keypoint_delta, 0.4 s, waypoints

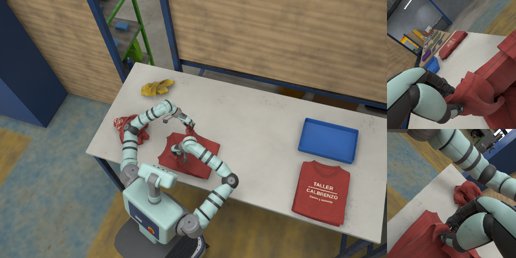R -266 1836 909, 0 100 0, -90 1 43, 1, tips 13 34 103, 17 47 105, 3 49 104. L -196 1834 1096, 16 98 -6, -92 17 35, 4, tips 14 -32 104, 18 -49 105, 3 -49 105. Base. Camera 2877, -8 86 51, 100 9 0

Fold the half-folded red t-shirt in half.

R473522509497501501505501497t501508497i500494498m500498499 L470523511511499496502499499t500489496i500507497m500503499 B500500500
